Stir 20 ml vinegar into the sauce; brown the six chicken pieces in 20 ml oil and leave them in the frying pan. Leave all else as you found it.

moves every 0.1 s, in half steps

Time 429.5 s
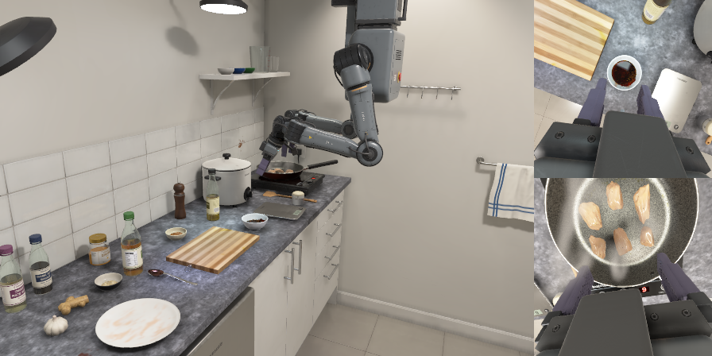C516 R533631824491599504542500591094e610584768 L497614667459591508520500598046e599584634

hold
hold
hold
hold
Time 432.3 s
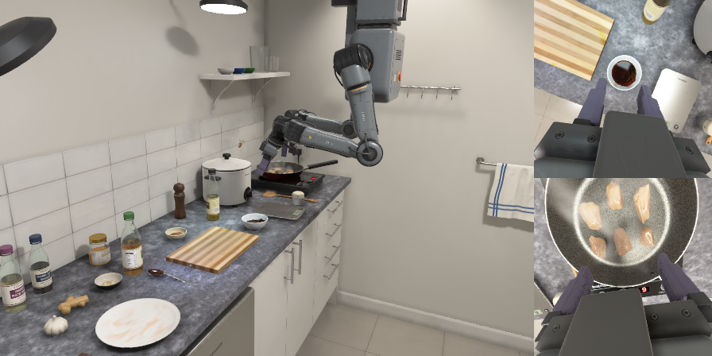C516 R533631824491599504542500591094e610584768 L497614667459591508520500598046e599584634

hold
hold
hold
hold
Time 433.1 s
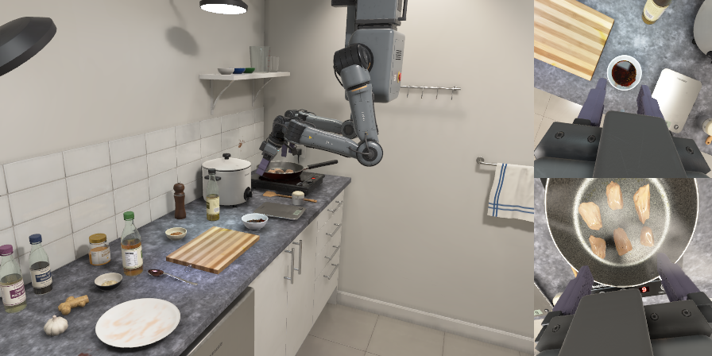C516 R533631824491599504542500591094e610584768 L497614667459591508520500598046e599584634

hold
hold
hold
hold
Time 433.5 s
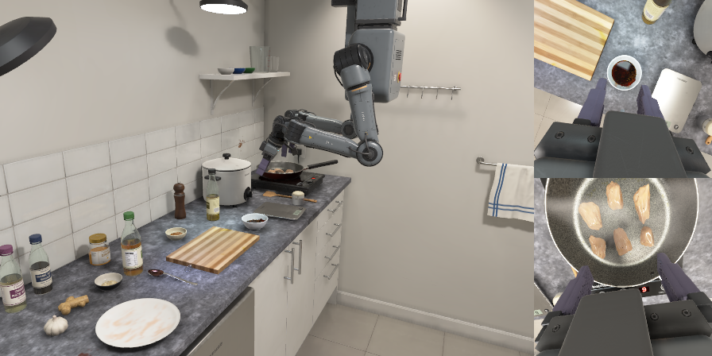C516 R533631824491599504542500591094e610584768 L497614667459591508520500598046e599584634

hold
hold
hold
hold
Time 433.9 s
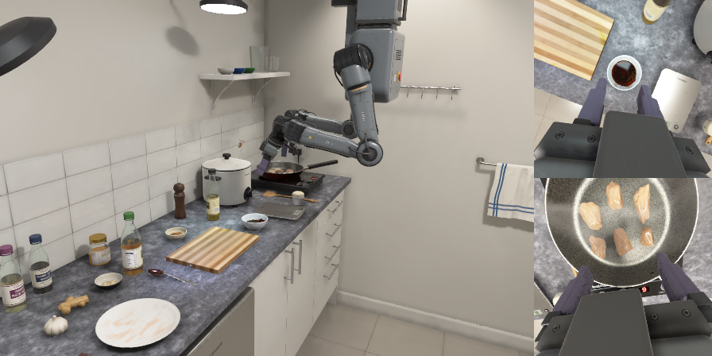C516 R533631824491599504542500591094e610584768 L497614667459591508520500598046e599584634

hold
hold
hold
hold
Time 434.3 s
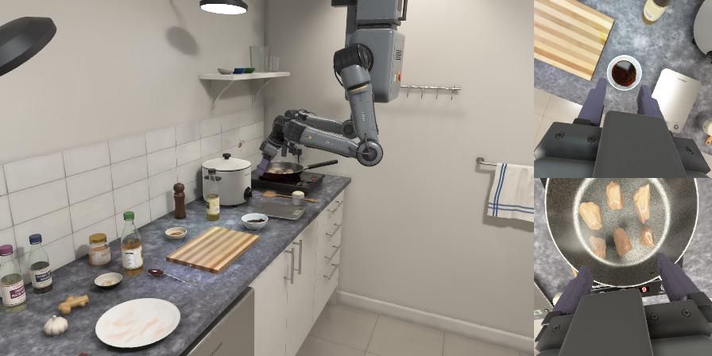C516 R533631824491599504542500591094e610584768 L497614667459591508520500598046e599584634

hold
hold
hold
hold
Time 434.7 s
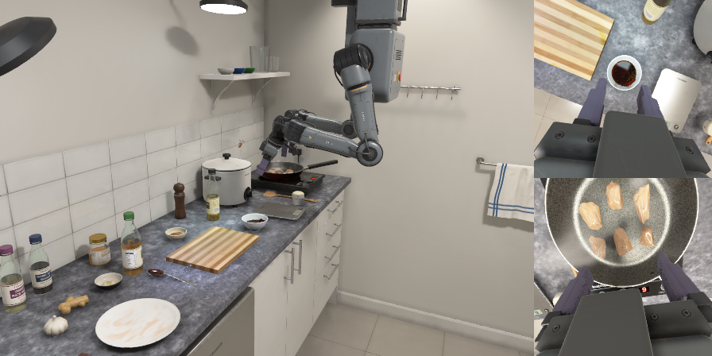C516 R533631824491599504542500591094e610584768 L497614667459591508520500598046e599584634

hold
hold
hold
hold
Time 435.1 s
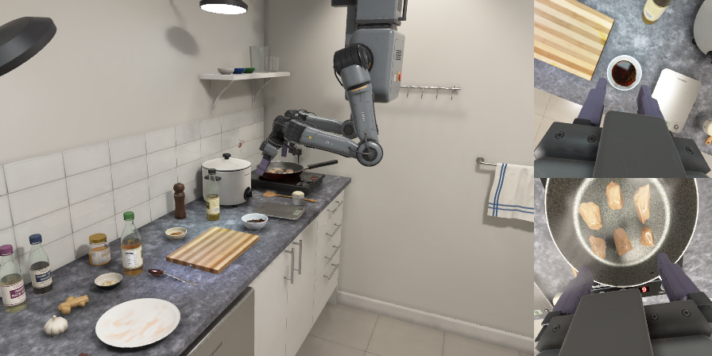C516 R533631824491599504542500591094e610584768 L497614667459591508520500598046e599584634

hold
hold
hold
hold
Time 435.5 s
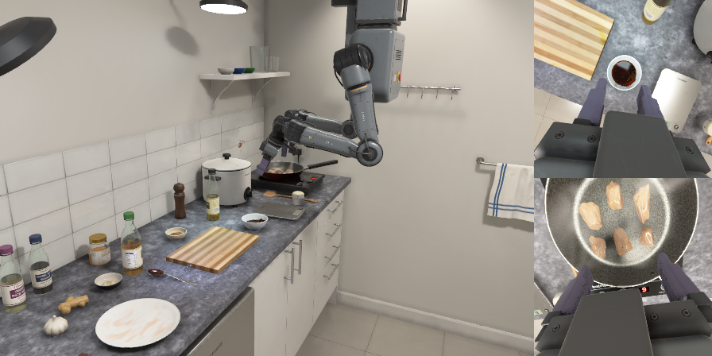C516 R533631824491599504542500591094e610584768 L497614667459591508520500598046e599584634

hold
hold
hold
hold
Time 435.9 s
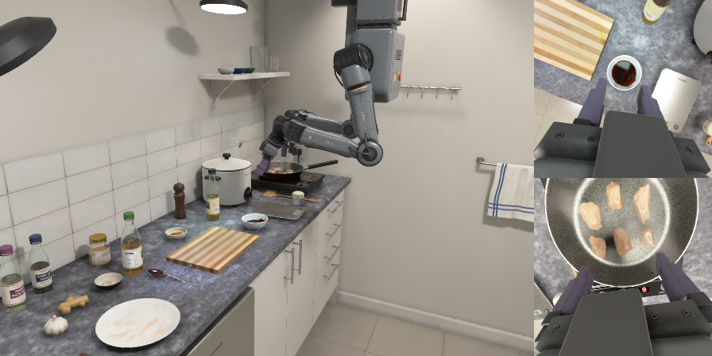C516 R533631824491599504542500591094e610584768 L497614667459591508520500598046e599584634

hold
hold
hold
hold
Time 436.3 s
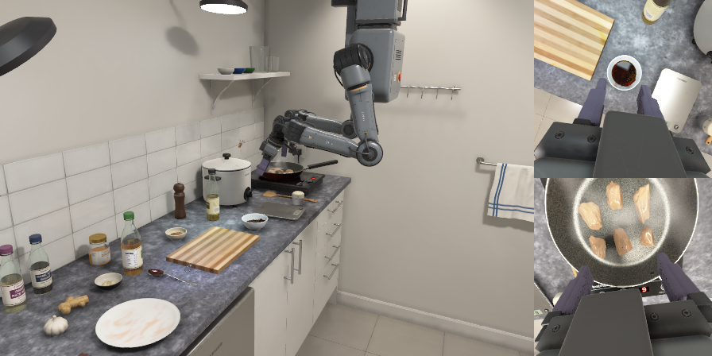C516 R533631824491599504542500591094e610584768 L497614667459591508520500598046e599584634

hold
hold
hold
hold
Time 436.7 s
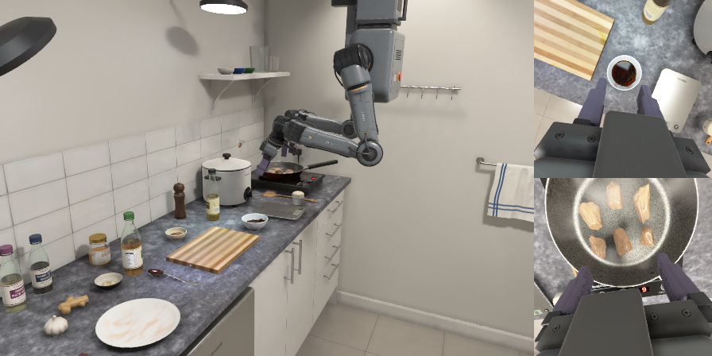C516 R533631824491599504542500591094e610584768 L497614667459591508520500598046e599584634

hold
hold
hold
hold
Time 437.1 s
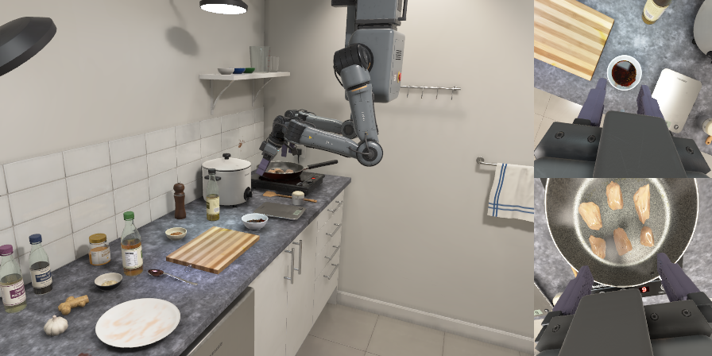C516 R533631824491599504542500591094e610584768 L497614667459591508520500598046e599584634

hold
hold
hold
hold
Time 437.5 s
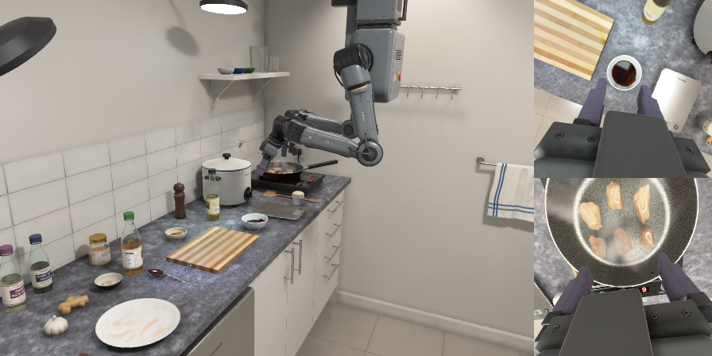C516 R533631824491599504542500591094e610584768 L497614667459591508520500598046e599584634

hold
hold
hold
hold
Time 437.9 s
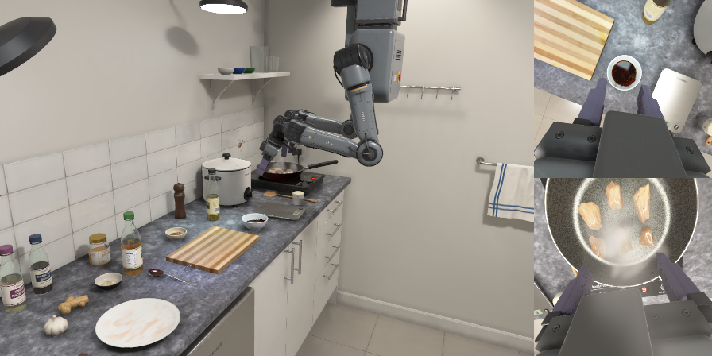C516 R533631824491599504542500591094e610584768 L497614667459591508520500598046e599584634

hold
hold
hold
hold
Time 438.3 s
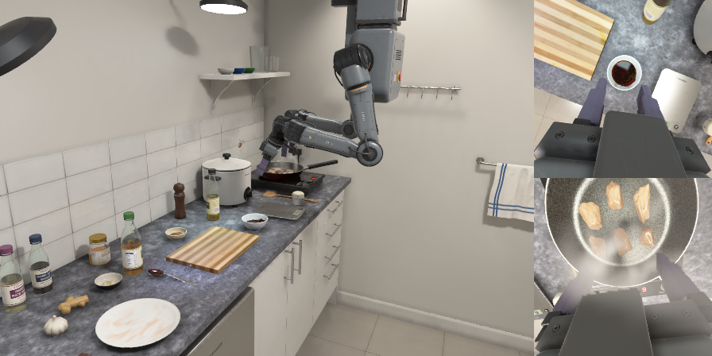C516 R533631824491599504542500591094e610584768 L497614667459591508520500598046e599584634

hold
hold
hold
hold
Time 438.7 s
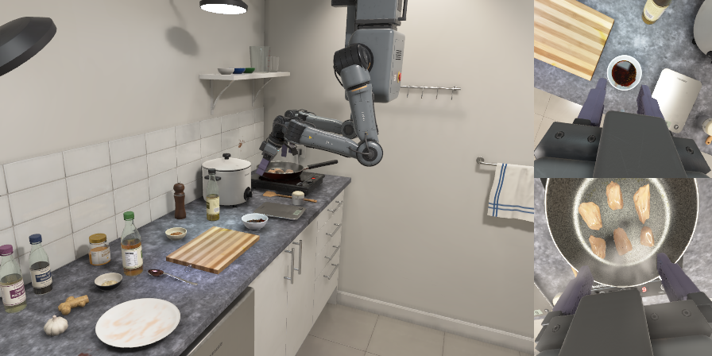C516 R533631824491599504542500591094e610584768 L497614667459591508520500598046e599584634

hold
hold
hold
hold
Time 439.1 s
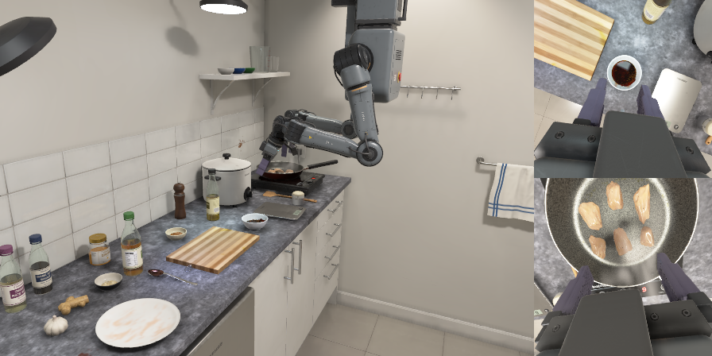C516 R533631824491599504542500591094e610584768 L497614667459591508520500598046e599584634

hold
hold
hold
hold
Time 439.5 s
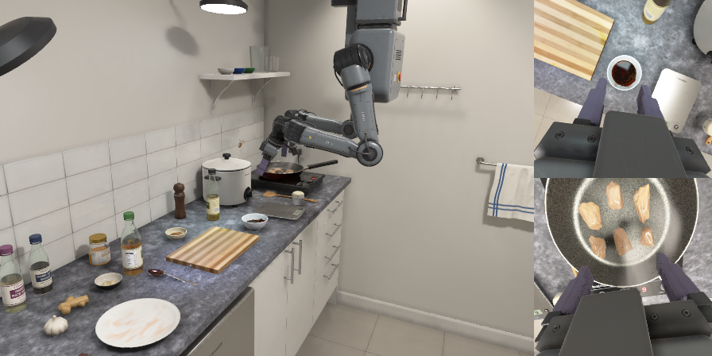C516 R533631824491599504542500591094e610584768 L497614667459591508520500598046e599584634

hold
hold
hold
hold
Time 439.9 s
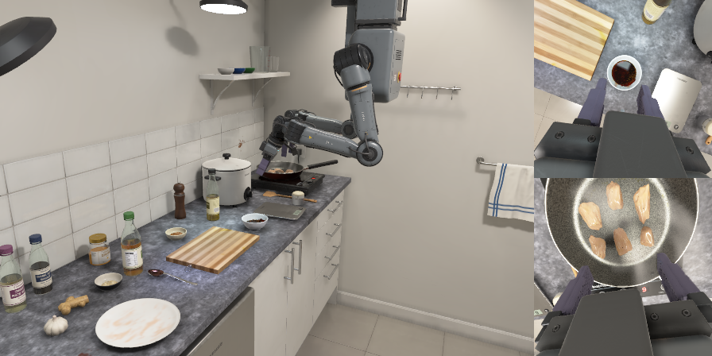C516 R533631824491599504542500591094e610584768 L497614667459591508520500598046e599584634

hold
hold
hold
hold
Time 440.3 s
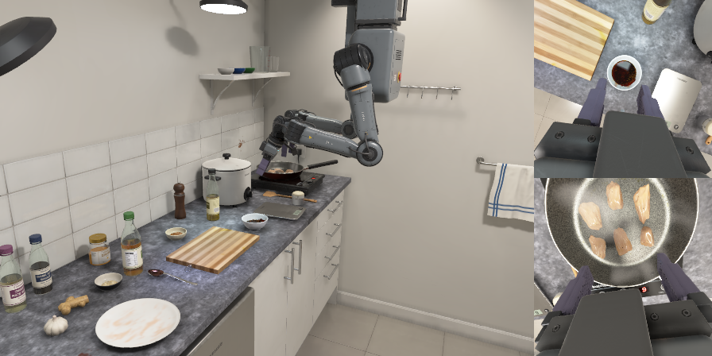C516 R533631824491599504542500591094e610584768 L497614667459591508520500598046e599584634

hold
hold
hold
hold
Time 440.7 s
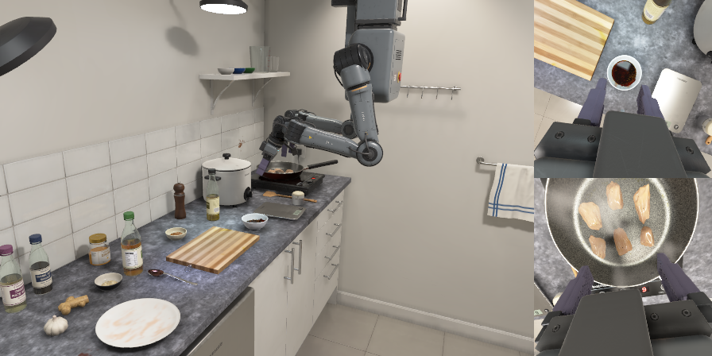C516 R533631824491599504542500591094e610584768 L497614667459591508520500598046e599584634

hold
hold
hold
hold
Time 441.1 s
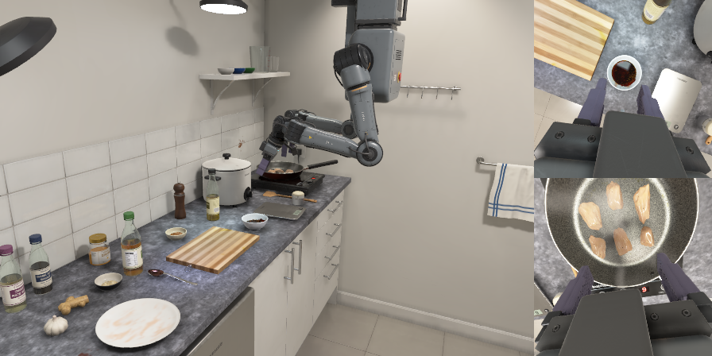C516 R533631824491599504542500591094e610584768 L497614667459591508520500598046e599584634

hold
hold
hold
hold
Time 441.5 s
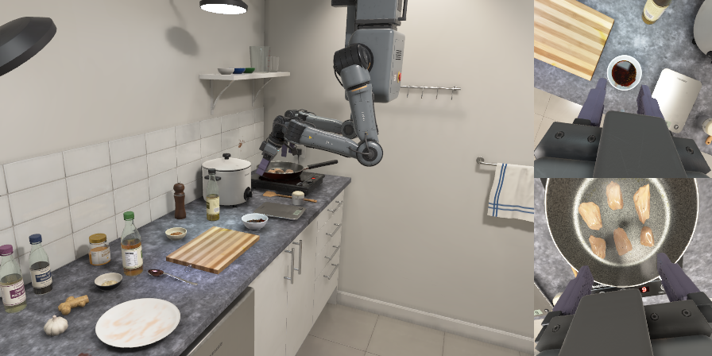C516 R533631824491599504542500591094e610584768 L497614667459591508520500598046e599584634

hold
hold
hold
hold
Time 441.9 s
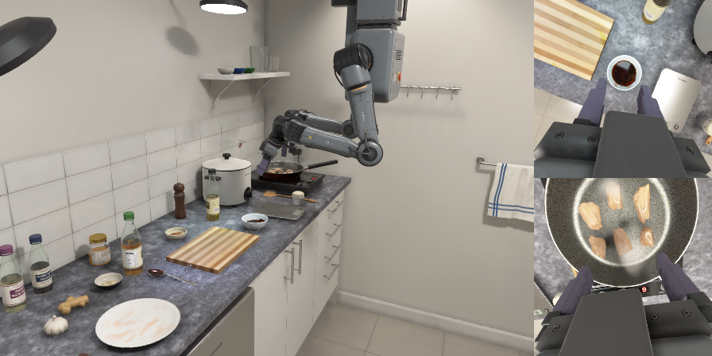C516 R533631824491599504542500591094e610584768 L497614667459591508520500598046e599584634

hold
hold
hold
hold
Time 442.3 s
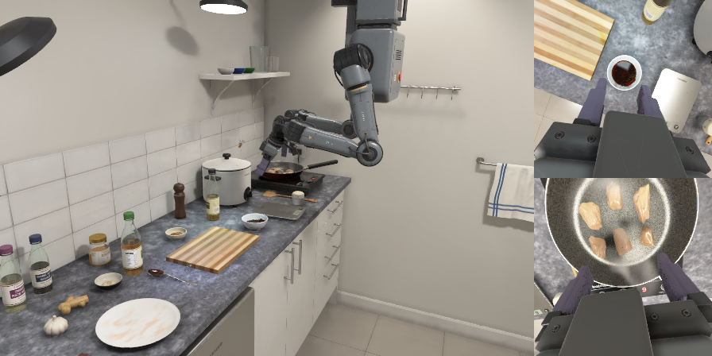C516 R533631824491599504542500591094e610584768 L497614667459591508520500598046e599584634

hold
hold
hold
hold
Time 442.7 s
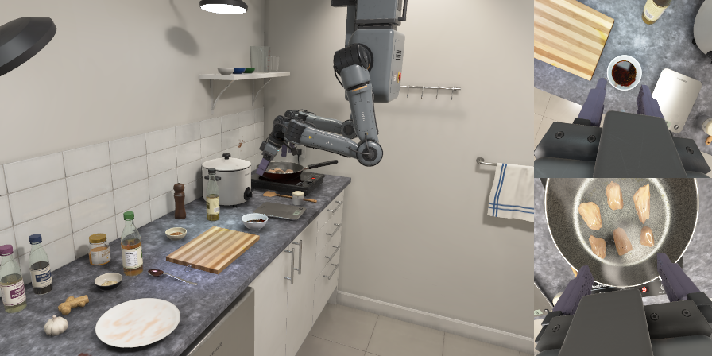C516 R533631824491599504542500591094e610584768 L497614667459591508520500598046e599584634

hold
hold
hold
hold
